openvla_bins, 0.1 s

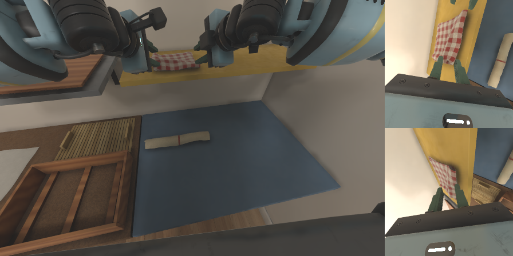R 21 -227 415, -47 -14 87, 12 97 22, 28. L -112 -208 395, 21 -24 95, 11 97 22, 28. Base. Head -6 47. Camera 551, 0 -68 -73

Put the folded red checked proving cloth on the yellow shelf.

128 131 127 126 129 128 65 128 126 129 127 128 128 65 128 128 128 128 128
